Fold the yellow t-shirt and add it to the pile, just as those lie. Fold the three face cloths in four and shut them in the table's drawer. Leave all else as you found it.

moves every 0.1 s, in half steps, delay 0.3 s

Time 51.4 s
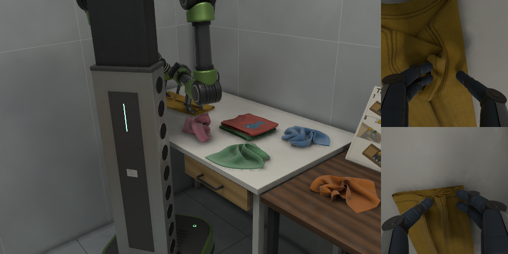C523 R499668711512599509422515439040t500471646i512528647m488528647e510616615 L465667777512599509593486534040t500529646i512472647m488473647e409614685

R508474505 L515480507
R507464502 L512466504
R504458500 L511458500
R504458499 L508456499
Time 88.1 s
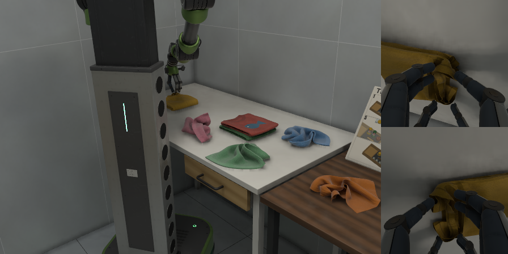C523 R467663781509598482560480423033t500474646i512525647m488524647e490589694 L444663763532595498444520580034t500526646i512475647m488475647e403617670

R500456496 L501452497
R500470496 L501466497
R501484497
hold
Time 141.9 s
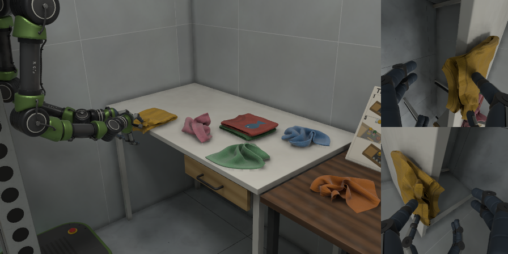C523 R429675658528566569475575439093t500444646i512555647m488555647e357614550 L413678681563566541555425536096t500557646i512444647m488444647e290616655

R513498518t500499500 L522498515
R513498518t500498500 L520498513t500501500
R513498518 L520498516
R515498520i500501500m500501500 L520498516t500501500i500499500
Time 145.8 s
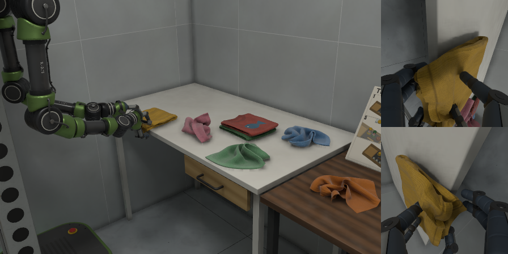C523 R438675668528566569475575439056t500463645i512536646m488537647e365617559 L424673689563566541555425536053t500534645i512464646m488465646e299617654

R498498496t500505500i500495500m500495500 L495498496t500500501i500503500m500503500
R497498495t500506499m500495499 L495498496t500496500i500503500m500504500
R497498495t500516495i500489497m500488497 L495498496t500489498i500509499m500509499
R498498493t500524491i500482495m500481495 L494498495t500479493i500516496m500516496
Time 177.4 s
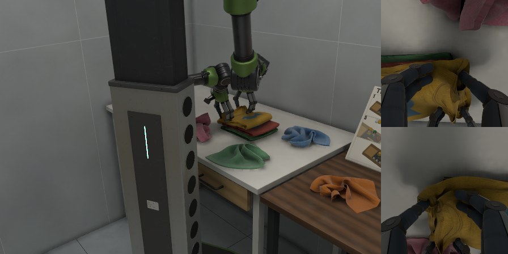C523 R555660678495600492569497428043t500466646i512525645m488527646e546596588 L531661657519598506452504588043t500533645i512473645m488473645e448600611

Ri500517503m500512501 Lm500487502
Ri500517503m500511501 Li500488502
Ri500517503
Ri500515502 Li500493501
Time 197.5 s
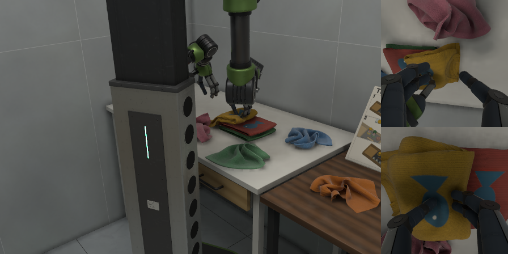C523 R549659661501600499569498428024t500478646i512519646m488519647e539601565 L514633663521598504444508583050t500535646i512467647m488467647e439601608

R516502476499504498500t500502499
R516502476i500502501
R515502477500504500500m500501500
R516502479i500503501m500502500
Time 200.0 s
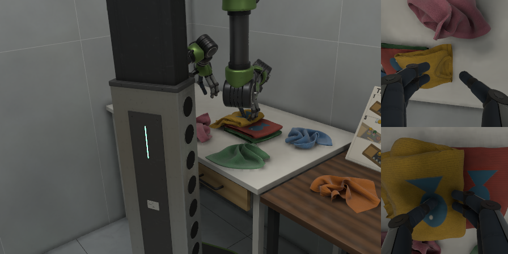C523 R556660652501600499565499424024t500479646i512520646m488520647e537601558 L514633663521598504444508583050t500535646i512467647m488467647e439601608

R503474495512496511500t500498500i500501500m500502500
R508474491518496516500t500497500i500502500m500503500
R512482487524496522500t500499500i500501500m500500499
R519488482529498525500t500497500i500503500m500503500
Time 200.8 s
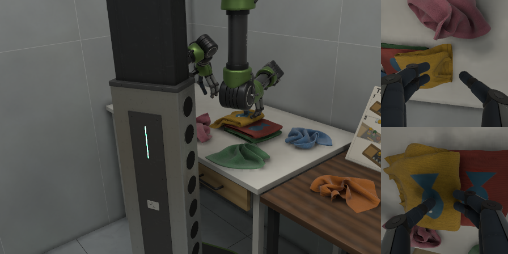C523 R559654650484597517565523428031t500475646i512523647m488523647e535601554 L514633663521598504444508583050t500535646i512467647m488467647e439601608

R504520492509500508500
R500526497i500501500
R499526498t500501500i500499500m500499500
R499520498t500503499i500497499
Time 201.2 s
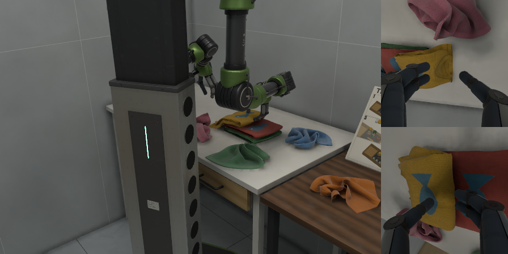C523 R562655647471590532561543433035t500473646i512525647m488525647e532600553 L514633663521598504444508583050t500535646i512467647m488467647e439601608

Rt500509497i500493498m500494498
R500504497t500502500i500499500m500499500
R500502497t500508498i500494499m500494499
R500502497t500514495i500488497m500488497
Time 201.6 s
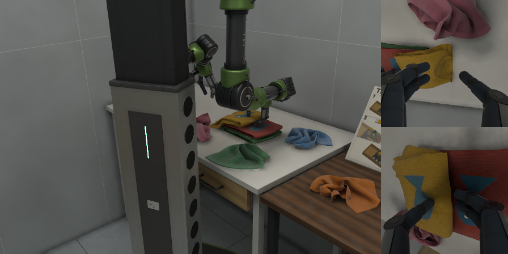C523 R562659647471590532560544433032t500475645i512524646m488524646e532601554 L514633663521598504444508583050t500535646i512467647m488467647e439601608

Rt500521492i500483495m500483495
Rt500513495i500489496m500489496
Rt500502501i500497500m500497500
Rt500497502i500501501m500501501
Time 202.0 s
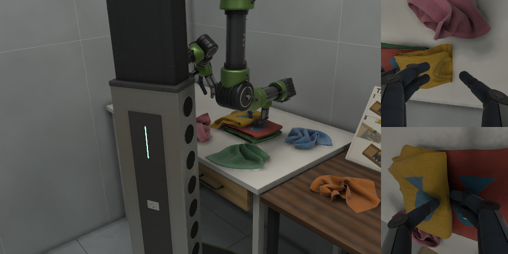C523 R562660647471590532560543433011t500487642i512515644m488515644e532601554 L514633663521598504444508583050t500535646i512467647m488467647e439601608

Rt500490505i500507504m500508504
R499500498t500493504i500505503m500505503
Rt500498502i500501501m500502501
R497502500t500507498i500494498m500494498
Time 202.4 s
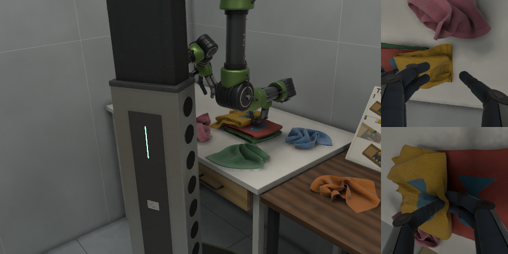C523 R562660647471590532560543433002t500491641i512510643m488510643e532601554 L514633663521598504444508583050t500535646i512467647m488467647e439601608

Rt500514494i500489496m500489496
Rt500497502i500502502m500501502
Rt500498501i500501501m500502501
R499500498t500504499i500496499m500497499
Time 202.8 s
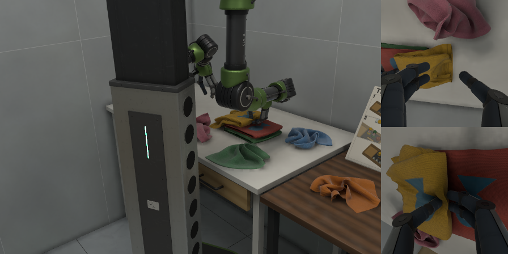C523 R562660647471590532560543433004t500490643i512511645m488512645e532601554 L514633663521598504444508583050t500535646i512467647m488467647e439601608

R498500501t500511495i500491496m500491496
Rt500516492i500487494m500487495
R497500500t500516491i500487494m500487494
Ri500487494
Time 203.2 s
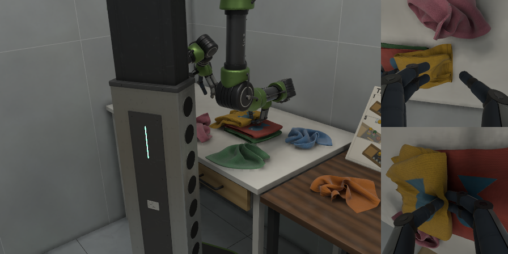C523 R562661647471590532560543433000t500492643i512508645m488510644e532601554 L514633663521598504444508583050t500535646i512467647m488467647e439601608

Rm500488495
hold
hold
Rt500516492i500487494
hold
hold
Ri500486494
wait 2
R499496498m500488494
R500492497501500502500
R502488496503500503500
R503484495504500505500
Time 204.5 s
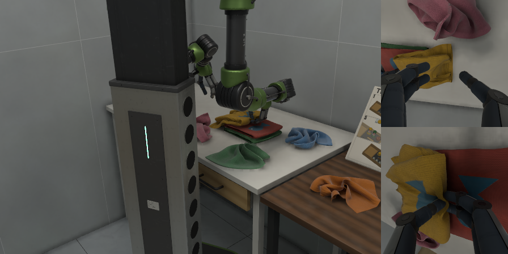C523 R562661647471590532560543433000t500494642i512507645m488507644e532601554 L514633663521598504444508583050t500535646i512467647m488467647e439601608

R505480493507500505500
R507476489507500505500
R508476488507500505500
R508480485508500506500
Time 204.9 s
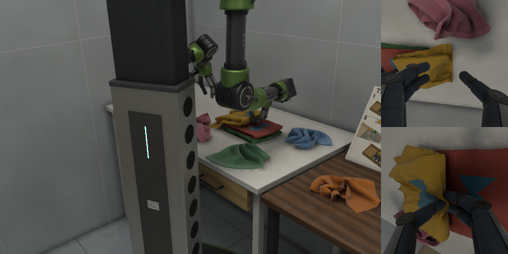C523 R562659647469589533560545434000t500494642i512507645m488507644e532601554 L514633663521598504444508583050t500535646i512467647m488467647e439601608

R511486483508502506500
R513490481505504506500
R513494478503504503500
R515496477501506502500
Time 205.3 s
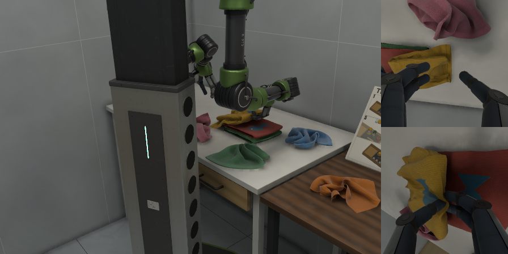C523 R563655645466587537558550436000t500494642i512508645m488507644e531600553 L514633663521598504444508583050t500535646i512467647m488467647e439601608

R517496473503506500500
R517496470504506502500
R517498470503506503500
R517498470503506503500
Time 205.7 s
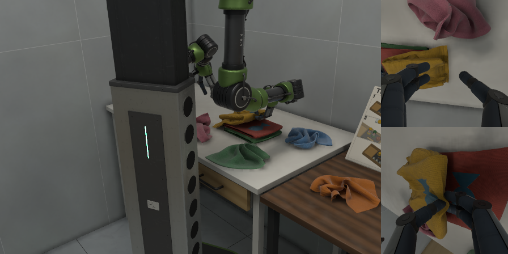C523 R566654641465585541555553436000t500494642i512508645m488507644e530600553 L514633663521598504444508583050t500535646i512467647m488467647e439601608

R517500473501506502500
R515500474
R513502476500502500500
R513506476500502500500
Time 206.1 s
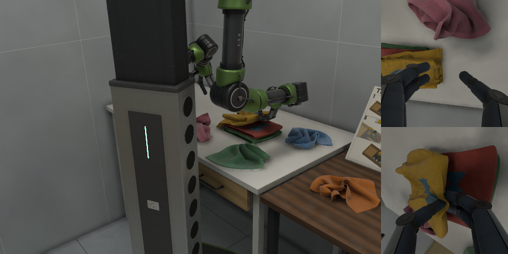C523 R569653636465583544551556435000t500494642i512508645m488507644e528600553 L514633663521598504444508583050t500535646i512467647m488467647e439601608

R512512477
R512514480
R511514483
R508514485
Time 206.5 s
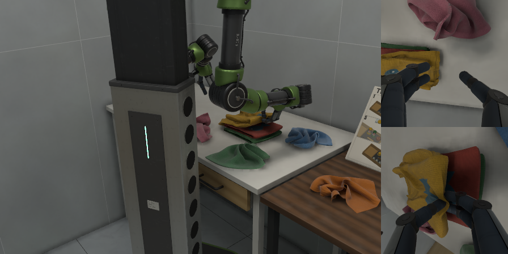C523 R572654632466583545550556434000t500494642i512508645m488507644e527600553 L514633663521598504444508583050t500535646i512467647m488467647e439601608

R505512488
R504510489
R501506492
hold
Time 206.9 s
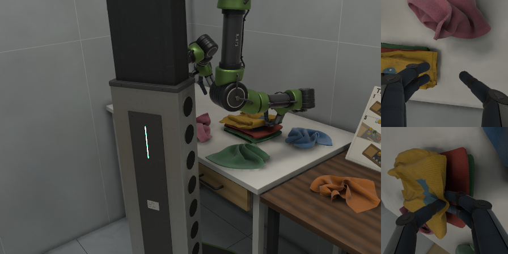C523 R574657629466583545550556434000t500494642i512508645m488507644e527600554 L514633663521598504444508583050t500535646i512467647m488467647e439601608

hold
hold
hold
R500500497
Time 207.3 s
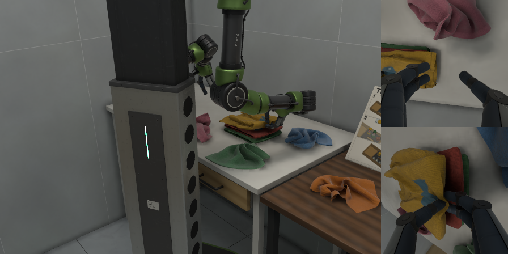C523 R575658627466583545550556434000t500494642i512508645m488507644e527600555 L514633663521598504444508583050t500535646i512467647m488467647e439601608

R500502494
R504504492
R505504491
R505504491
R504504492
R504504492
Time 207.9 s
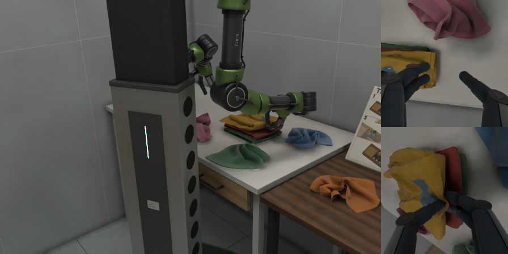C523 R576659627466583545550556434000t500494642i512507645m488507644e528600555 L514633663521598504444508583050t500535646i512467647m488467647e439601608

R502502493m500488495
Rt500510495i500490496m500492497
R499496498t500498501i500501500m500502501
R497496500t500490503i500507502m500508502
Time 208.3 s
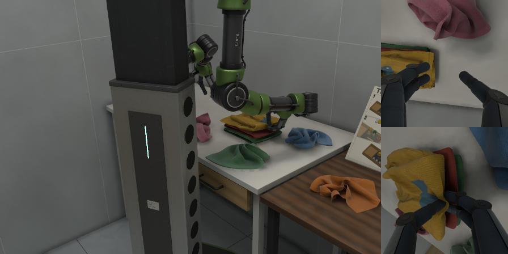C523 R577660625466583545550556434000t500494642i512507645m488507644e528600555 L514633663521598504444508583050t500535646i512467647m488467647e439601608

R497494503t500489503i500509502m500509502
Rt500487503i500511502m500511502
R496494501t500494501i500506501m500506501
R496494501t500494500i500506500m500506500
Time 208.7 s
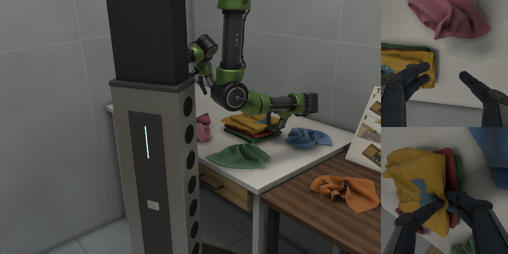C523 R577660625466583545550556434005t500489644i512511646m488511645e528600555 L514633663521598504444508583050t500535646i512467647m488467647e439601608

R494494502
Rt500495500i500506500m500505500
R496496501i500504500
R497494503t500494500i500506500m500506500
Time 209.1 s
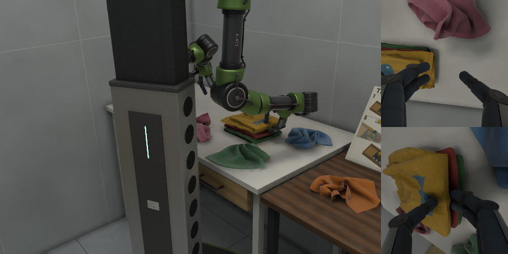C523 R576659626466583545550556434023t500479645i512519647m488519646e528600555 L514633663521598504444508583050t500535646i512467647m488467647e439601608

Rt500496500i500503500m500504500
Rt500495500i500504500m500505500
R497498500i500503500
Rt500498500
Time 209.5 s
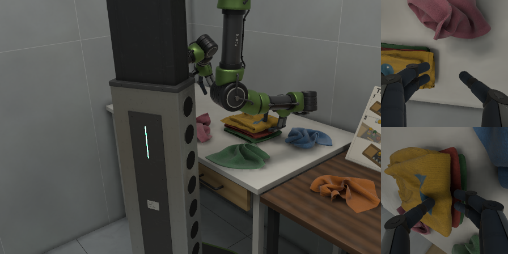C523 R576658626466583545550556434034t500474646i512525647m488525647e528600555 L514633663521598504444508583050t500535646i512467647m488467647e439601608

Rt500497500i500504500m500504500
Rt500496500i500504500m500504500
R499500498
hold
Rt500496500i500504500m500504500
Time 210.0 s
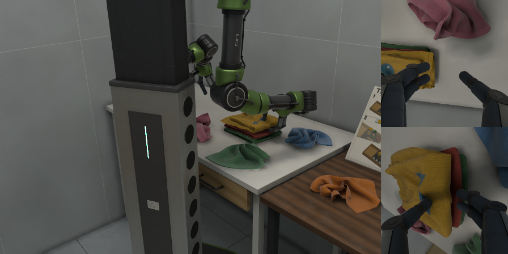C523 R576658627466583545550556434042t500470646i512529647m488529647e527600555 L514633663521598504444508583050t500535646i512467647m488467647e439601608

R497500500t500496500i500505500m500505500
R497502500i500504500m500504500
R496504501t500495500i500505500m500505500
R496504501
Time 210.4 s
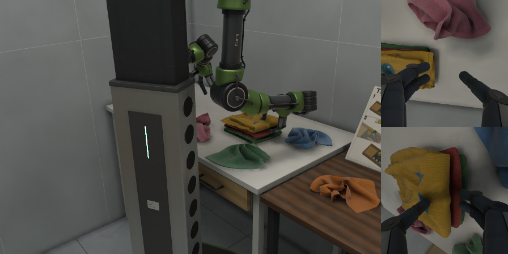C523 R576658627466583545550556434051t500465645i512533647m488533647e528600555 L514633663521598504444508583050t500535646i512467647m488467647e439601608

R495506504t500494500i500506500m500506500
R495508504t500496500i500504500m500504500
R494510505t500494500i500506500m500506500
R494510505t500496500i500504500m500504500
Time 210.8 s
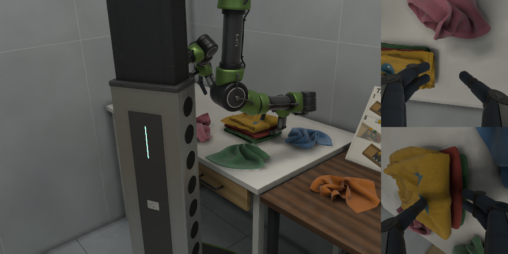C523 R575659627466583545550556434061t500461645i512538647m488538647e528600555 L514633663521598504444508583050t500535646i512467647m488467647e439601608

R495508504t500496500i500504500m500504500
R494506502
hold
hold
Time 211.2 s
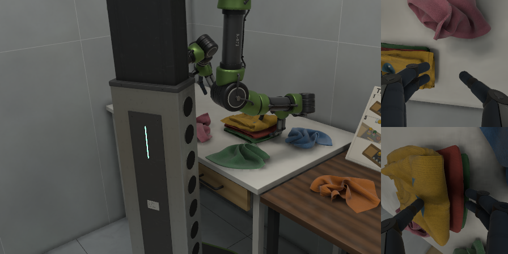C523 R574661628466583545550556434072t500455645i512544647m488544647e528600555 L514633663521598504444508583050t500535646i512467647m488467647e439601608

hold
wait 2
R499492498t500501500i500499500m500499500
R500484497499500498500t500503500i500497500m500497500
R500476497496498495500t500506500i500496500m500495500
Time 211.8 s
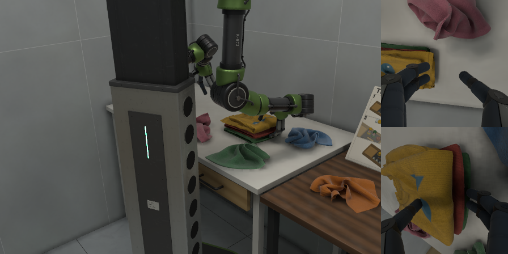C523 R574662629466583545550556434075t500453645i512545647m488546647e528600555 L514633663521598504444508583050t500535646i512467647m488467647e439601608

R500470497493498495500t500503500i500497500m500497500
R499466498492498494500t500503500i500498500m500497500
R499464498491498492500t500511499i500491499m500492499
R497464503485498489500t500505500i500495500m500495500
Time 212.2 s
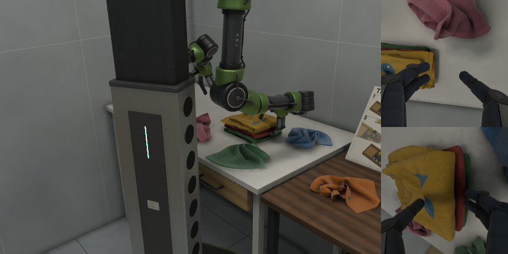C523 R574659628467584543551554433068t500457646i512543647m488542647e527600554 L514633663521598504444508583050t500535646i512467647m488467647e439601608

R492468506479498484500t500505500i500492500m500492500
R486474514472498479500t500505500
R481478521468500475500t500509500i500492500m500492500
R478482526467500473500t500503500i500498500m500498500
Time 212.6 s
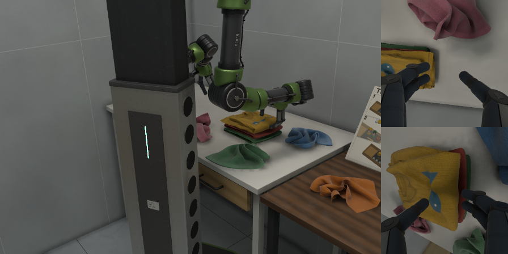C523 R574653628472589536554546430055t500464645i512537646m488537646e526600553 L514633663521598504444508583050t500535646i512467647m488467647e439601608

R476488528467500473500t500509498i500492499m500492499
R476502528467500473500t500505500i500495500m500495500
R478516526468500475500i500495500
R485528520479500481500t500503501i500496500m500496500
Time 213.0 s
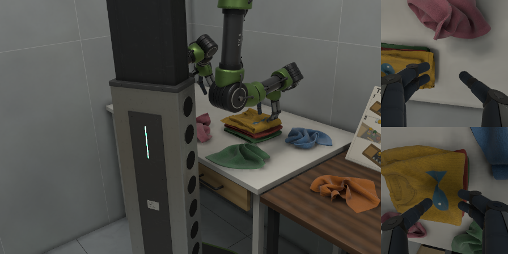C523 R572650631484597519560525424043t500470645i512531647m488531646e527600550 L514633663521598504444508583050t500535646i512467647m488467647e439601608

R492534512489500491500i500495500m500496500
R494534505t500502500m500496500
R494528502499500498500t500506498i500496499m500496499
R494522502t500501500i500499500m500498500
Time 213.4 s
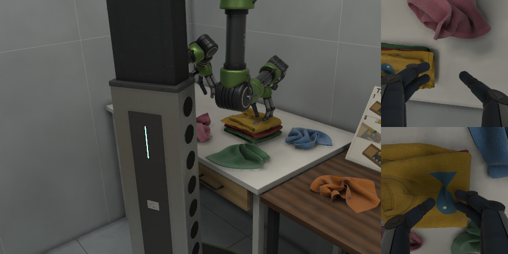C523 R569653636500600499562499421031t500476645i512525646m488525646e532600551 L514633664521598504444508583050t500535646i512467647m488467647e439601608

R495516504t500504499i500497499m500498499
R494510505t500506498i500494499m500495499
R492504506t500508498i500493499m500494499
R489500509t500505499
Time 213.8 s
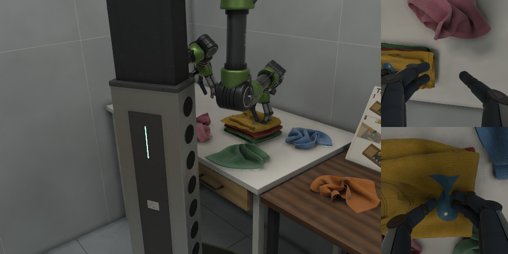C523 R568658637501600498562498421025t500479645i512521646m488521646e532600551 L514633663521598504444508583050t500535646i512467647m488467647e439601608

R488500513t500501500i500497500m500498500
R486500514t500499501i500499500
R486500514t500498501
R486500514t500498502i500500501m500500501
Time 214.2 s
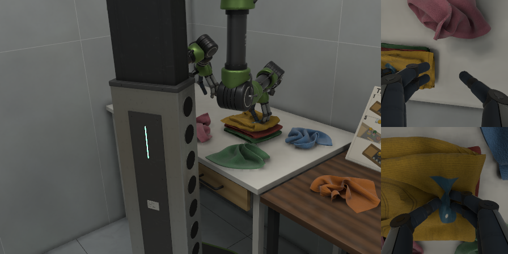C523 R567659638501600498562498421013t500486643i512516645m488517645e533600551 L514633663521598504444508583050t500535646i512467647m488467647e439601608

R486500514t500498502i500501501m500501501
R488500513t500498501
R491500511i500499500m500499500
hold
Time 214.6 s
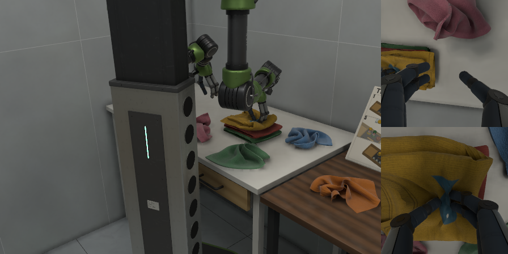C523 R565659641501600498562498421015t500485644i512516646m488517646e534601552 L514633663521598504444508583050t500535646i512467647m488467647e439601608

Ri500499500
hold
hold
hold
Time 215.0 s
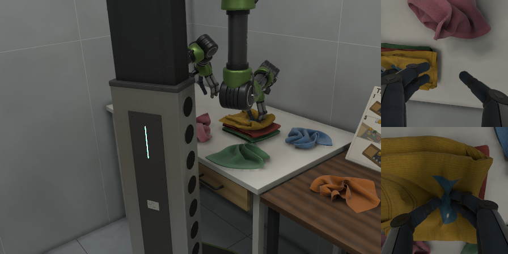C523 R563659643501600498562498421016t500484645i512517646m488518647e534601553 L514633663521598504444508583050t500535646i512467647m488467647e439601608

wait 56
Ri500500499m500500501
Rt500497501i500502500m500501500
R499498498t500494501i500504500m500503500
Rt500493501i500504501m500504500
Rt500494500i500504500
Rt500495500i500504500m500503500
Rt500493500i500506500m500505500
Ri500506500m500505500
Rt500493500i500507500m500507500
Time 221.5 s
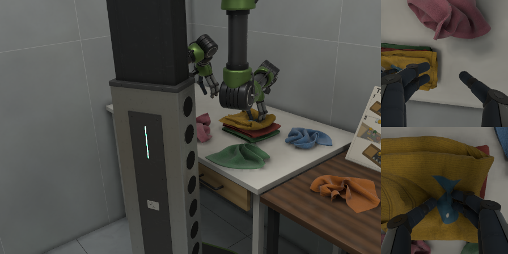C523 R563659643501600498562498421026t500478645i512521646m488521646e534601553 L514633664521598504444508583050t500535646i512467647m488467647e439601608

R499496498
R499494498t500494500i500506500m500506500
R499488498t500496501i500505501m500505501
R499482498501500502500t500496501i500502501m500502501
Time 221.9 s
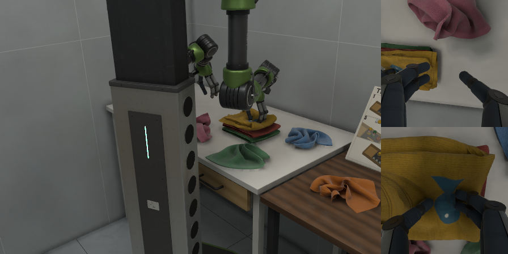C523 R563659643501600498562498421036t500472645i512526646m488525646e534601553 L514633663521598504444508583050t500535646i512467647m488467647e439601608

R500478497504500502500t500501500i500499500m500498500
R502474496507500505500i500497499
R505468493511500507500i500498499m500498499
R507466489513500510500t500498500i500503500m500504500
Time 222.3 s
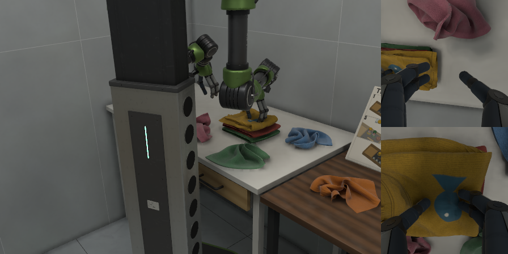C523 R563657643501600498562498421047t500467646i512531647m488531647e534601553 L514633663521598504444508583050t500535646i512467647m488467647e439601608

R511470483518500516500t500496500i500505500m500506500
R518478475524500519500t500494500i500507500m500508500
R527486464529500522500t500494500i500507500m500507500
R532492457532500525500t500494500i500506500m500506500
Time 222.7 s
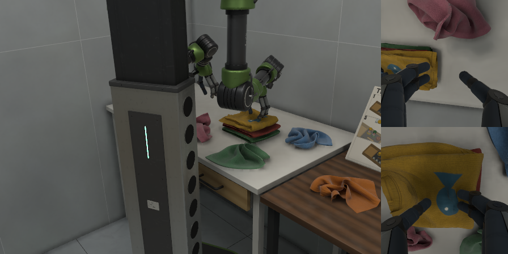C523 R564651642496600506562507422046t500468645i512531646m488530646e533600552 L514633663521598504444508583050t500535646i512467647m488467647e439601608

R535494455533500527500t500494500i500506500m500506500
R533502462532500525500t500494500i500506500m500506500
R528516468529500522500t500493500i500507500m500507500
R520530478527500519500
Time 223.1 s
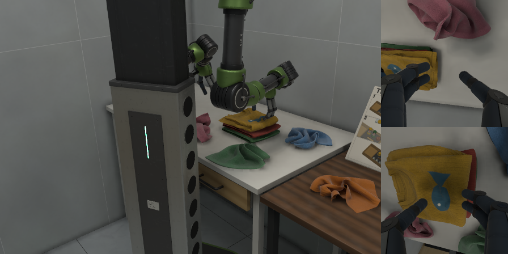C523 R569649636481595524559530425060t500461645i512538646m488538646e528600550 L514633663521598504444508583050t500535646i512467647m488467647e439601608

R513542484520500515500t500495500i500505500m500505500
R508546491515500511500
R502544496
R499536498
